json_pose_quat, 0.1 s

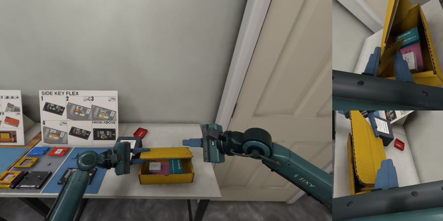R 444 -74 212, 46 74 -50, 75 -3 66, 0. L 469 79 115, 37 -87 -31, -64 0 -77, 27. Base. Camera 118 0 570, 83 0 -56, 0 -100 0
{"right": {"position": [0.444, -0.074, 0.212], "rotation": [0.038, -0.514, -0.696, -0.500], "gripper": 0.000}, "left": {"position": [0.469, 0.079, 0.115], "rotation": [0.066, 0.398, -0.705, 0.583], "gripper": 0.027}, "base": [0.000, 0.000, 0.000]}

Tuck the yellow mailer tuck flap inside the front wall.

{"right": {"position": [0.432, -0.022, 0.218], "rotation": [0.037, -0.553, -0.695, -0.459]}, "left": {"position": [0.470, 0.079, 0.115], "rotation": [0.064, 0.398, -0.708, 0.580], "gripper": 0.017}}
